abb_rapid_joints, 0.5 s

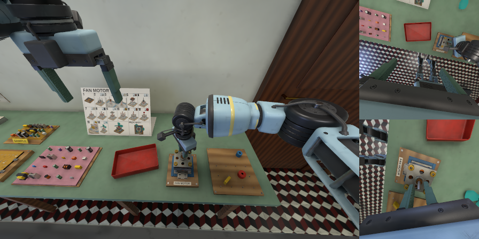R joints 105 13 -100 93 -92 80 141, 443 -3 145, 0 0 -100, 87 50 0, 25. L joints 130 44 -74 108 118 -115 72, 377 212 463, 0 0 -100, 0 -100 0, 110. Torso joints 479. Base. Head 2 42. Camera 146 3 607, 74 3 -67, 3 -100 0
T_ROB_R: MoveAbsJ [105.0,12.7,-99.6,93.4,-91.9,80.4,140.9], vmax, fine, tool0;
T_ROB_R: g_MoveTo 24.9;
T_ROB_L: MoveAbsJ [129.8,44.4,-73.5,107.6,118.3,-114.5,72.2], vmax, fine, tool0;
T_ROB_L: g_MoveTo 110.0;
Set_torso [479.3];
Set_base [0.0,0.0,0.0];
Set_head [1.9,42.1];

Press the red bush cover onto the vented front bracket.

T_ROB_R: MoveAbsJ [108.6,28.2,-97.3,106.8,-89.8,83.9,108.7], vmax, fine, tool0;
T_ROB_R: g_MoveTo 45.9;
T_ROB_L: MoveAbsJ [129.8,44.4,-73.5,107.6,118.3,-114.5,72.1], vmax, fine, tool0;
Set_base [0.0,0.1,0.0];
